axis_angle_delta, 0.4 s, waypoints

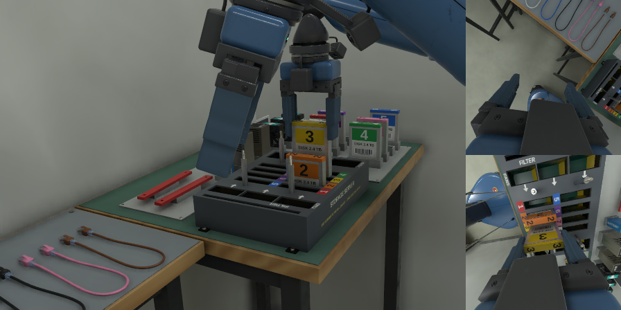R 517 -29 145, 0 0 -100, 100 0 0, 70. L 424 369 237, 31 14 -94, 41 -91 0, 94. Base. Camera 181 714 352, 54 -79 -29, -83 -55 -7

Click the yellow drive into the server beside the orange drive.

right position: 0.0 0.0 -1.7; rotation: 0.55 -0.83 -0.10 0.1; gripper: 6.0
left position: -0.1 0.0 0.0
base: 0.0 0.0 0.0
